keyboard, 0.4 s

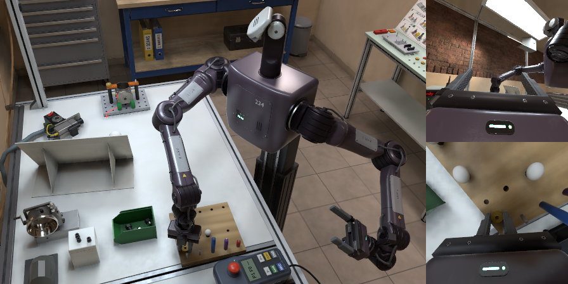R -62 1247 852, 0 100 1, 98 0 -22, 27. L 400 964 750, -81 -57 16, 19 0 98, 110. Base. Camera 1282, 2 65 76, 100 -3 0

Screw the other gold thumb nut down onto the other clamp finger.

R> r10 w1 x12
